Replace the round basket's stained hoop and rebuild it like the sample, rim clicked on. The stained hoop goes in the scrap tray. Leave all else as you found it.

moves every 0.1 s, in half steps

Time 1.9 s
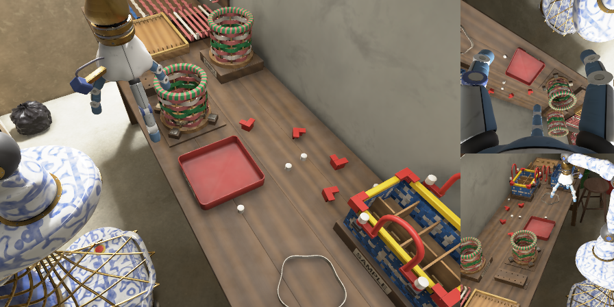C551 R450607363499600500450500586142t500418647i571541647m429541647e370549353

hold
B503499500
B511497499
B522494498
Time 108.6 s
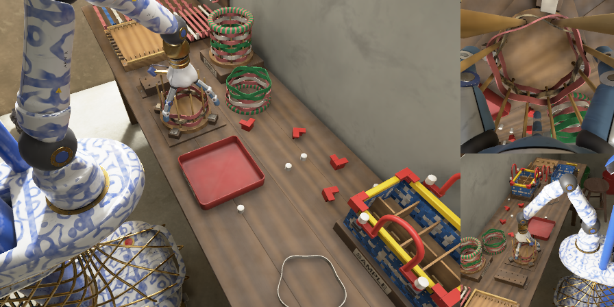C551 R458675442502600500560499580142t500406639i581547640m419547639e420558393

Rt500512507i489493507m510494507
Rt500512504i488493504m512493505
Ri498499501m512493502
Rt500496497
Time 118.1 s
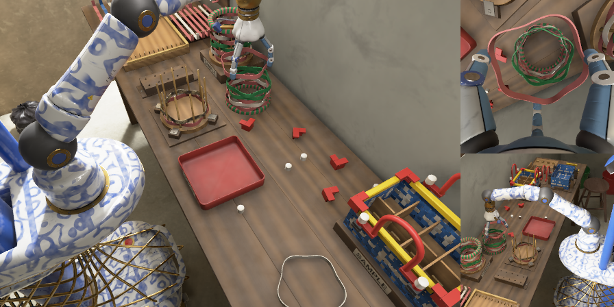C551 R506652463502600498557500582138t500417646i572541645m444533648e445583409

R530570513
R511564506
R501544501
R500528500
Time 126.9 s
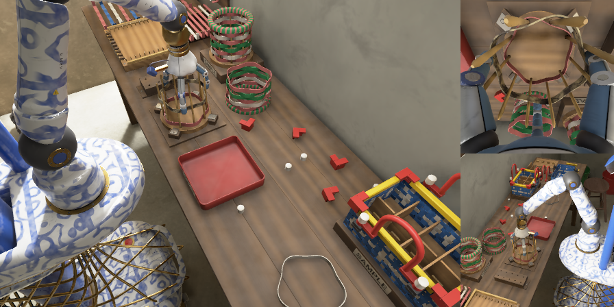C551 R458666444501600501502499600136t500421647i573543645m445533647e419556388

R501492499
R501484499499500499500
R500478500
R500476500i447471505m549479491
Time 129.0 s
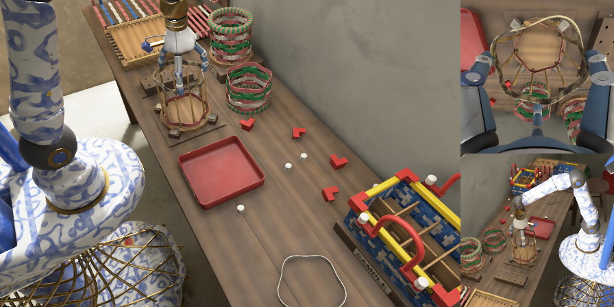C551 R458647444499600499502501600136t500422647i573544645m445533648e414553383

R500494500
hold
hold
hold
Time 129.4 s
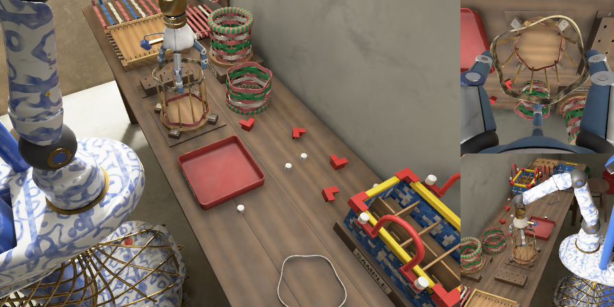C551 R458646444500600499502501600136t500422647i573544645m445534648e414553383

hold
Rt500530504i444470504m551481490
hold
hold
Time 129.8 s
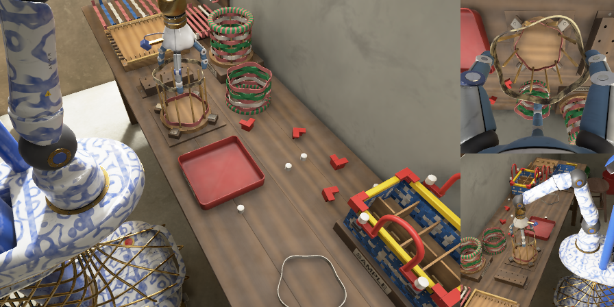C551 R458646444500600499502501600136t500422647i573544645m445534648e414553383

hold
hold
hold
hold
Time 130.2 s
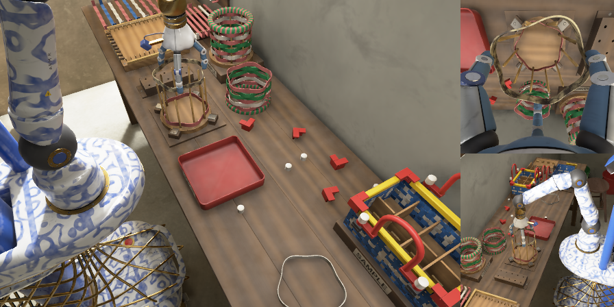C551 R458646444500600499502501600136t500422647i573544645m445534648e414553383

Rt500529504m550482490
hold
hold
hold
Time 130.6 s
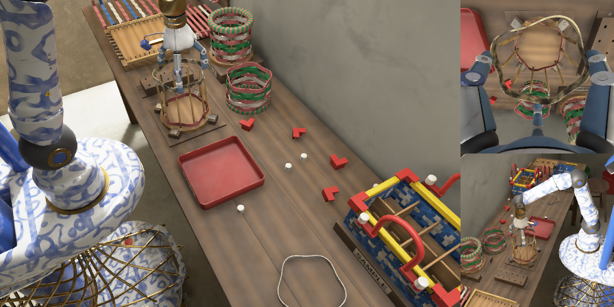C551 R458646444500600499502501600136t500422647i573544645m445534648e414553383

hold
hold
Rt500528504i443470504m551482490
hold
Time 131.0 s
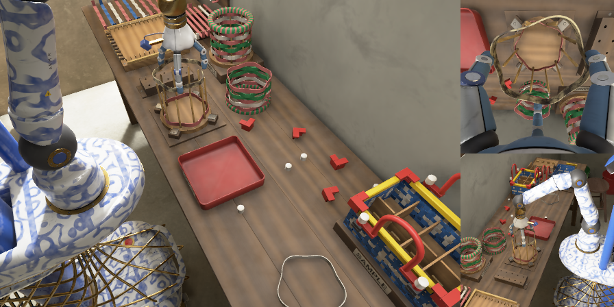C551 R458646444500600499502501600136t500422647i573544645m445534648e414553383

hold
hold
hold
hold
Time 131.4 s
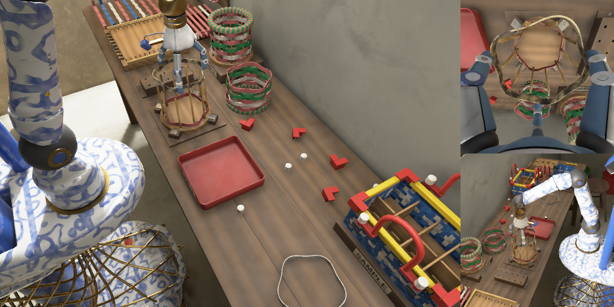C551 R458646444500600499502501600136t500422647i573544645m445534648e414553383

R509500481500492500500t500527504i442470503
R521500457500484500500t499522504i447473505m546486493
R533498432501476501500t499519504i451476506m543488495
R541498414501468501500t499516504i454477507m540490496
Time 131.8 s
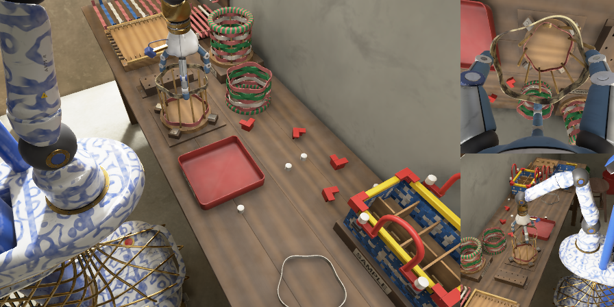C551 R461646437500600499493501600137t500421647i573544645m445534648e413552379

R546498405500466500500t499515503i456479507m538491496
R547500403500466500500t499514503i457480507m537492497
R546500405501464499500i458481508m535492498
R546500405500464497500t500514504i459481508m534492498
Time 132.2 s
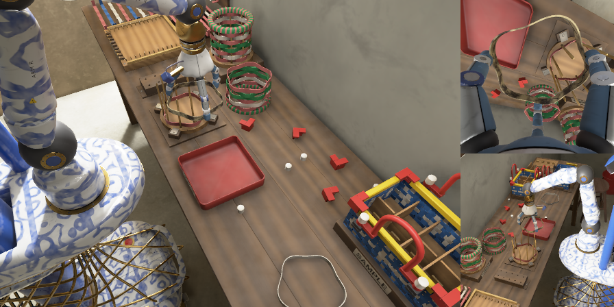C551 R473646414499600501464498593137t500420646i573544645m444534648e411550372

R546504405499464499500i459482508
R547512406499466499500t500513504m533493498
R544526412499468499500i460482508
R538540423500472500500
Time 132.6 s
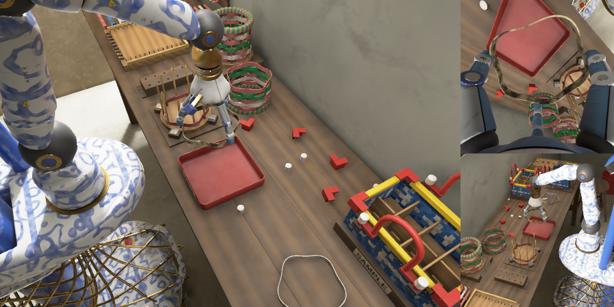C551 R483649393500600502441498581137t500420647i573544645m444534648e413551369

R525546450500480500500
R511542476499490499500
R502524493
hold
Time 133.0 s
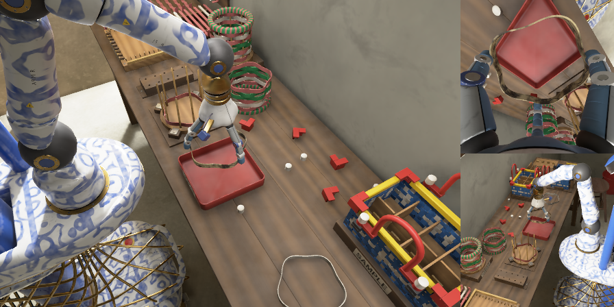C551 R486658386499600502434498575137t500420647i573544645m444534648e419552369

hold
hold
hold
hold
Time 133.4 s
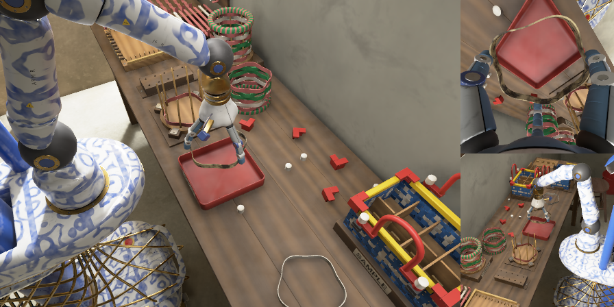C551 R486658386500600502434498575137t500420647i573544645m444534648e419552369

hold
hold
R501516501
R503534503
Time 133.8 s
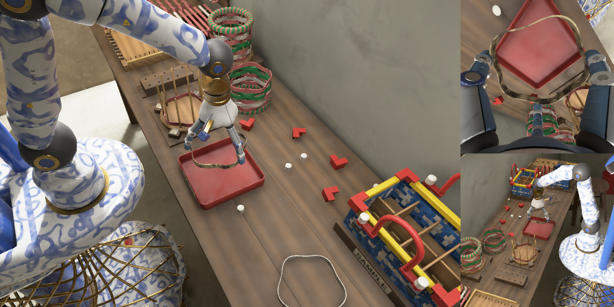C551 R486659386500600502434498575137t500420647i573544645m444534648e420552369

R505556506500498500500
R505574509
R505584506501498499500
R503582503
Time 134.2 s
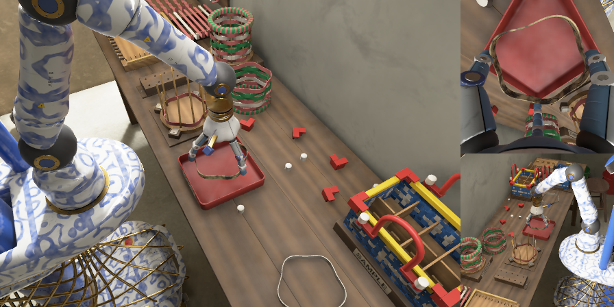C551 R487672388499600502433498574137t500420647i573544645m444534648e429556372

R501564501
R501546501
R500532500
R499522499
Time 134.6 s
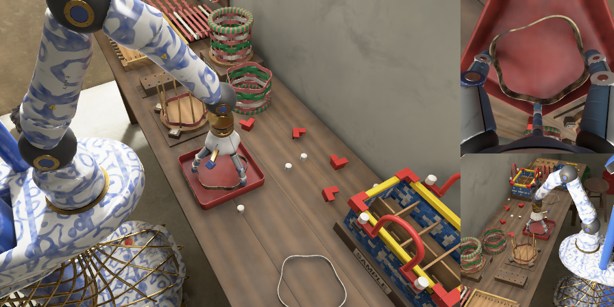C551 R488686388500600502433498574137t500420647i573544645m444534648e437561374

R499510499
R500502500
hold
hold
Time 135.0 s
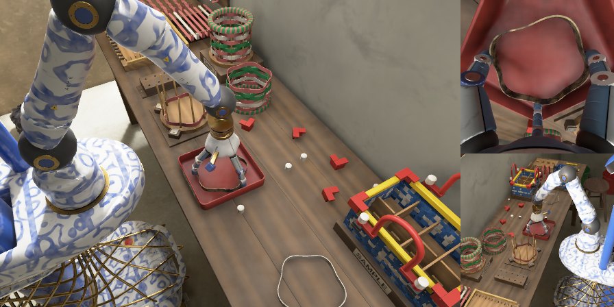C551 R487688388500600502433498574137t500420647i573544645m444534648e438561374

hold
R500500500500498500500t500512503i465484508m528490499
Rt500505502i485493506m513497501
Rt500499500i501500500m500501500
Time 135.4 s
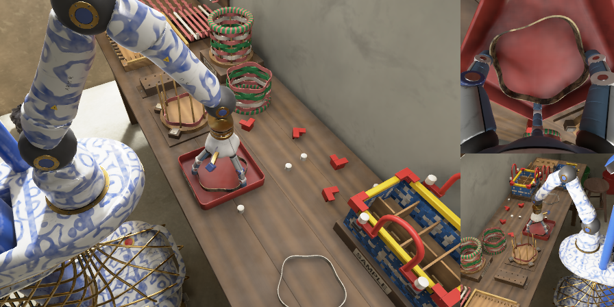C551 R487688388500600502432498573138t500420647i573544645m444533648e438561374

R500496500m499501500
R500484500500502500500t500499500i501501499m499501500
R500466500t500501500i498499500m501500500
R500442500t500499500i500500499m500501500
